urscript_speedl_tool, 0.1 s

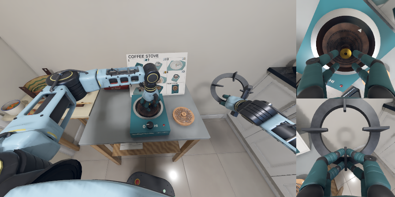R 437 411 353, 32 58 75, 92 0 -39, 0, tips 19 -7 131, 19 7 130, -19 8 130, -19 -7 130. L 11 460 357, 0 100 0, 77 0 64, 32, tips 18 24 131, 19 -24 131, -19 -23 131, -19 24 131. Base. Head 14 48. Camera 559, 0 74 67, 100 0 0

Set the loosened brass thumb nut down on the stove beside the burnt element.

speedl(in_tool([0.000, 0.000, 0.000, 0.00, 0.00, 0.00]), a=5) # right
rq_move(254) # right
set_thumb([0.000, 0.000, 0.000]) # right
set_index([0.000, 0.000, 0.000]) # right
set_middle([0.000, 0.000, 0.000]) # right
set_ring([0.000, 0.000, 0.000]) # right
speedl(in_tool([0.000, 0.000, 0.000, 0.00, 0.00, 0.00]), a=5) # left
rq_move(183) # left
set_thumb([0.000, 0.000, 0.000]) # left
set_index([0.000, 0.000, 0.000]) # left
set_middle([0.000, 0.000, 0.000]) # left
set_ring([0.000, 0.000, 0.000]) # left
set_base([0.000, 0.000, 0.00])
set_head([0.00, 0.00])
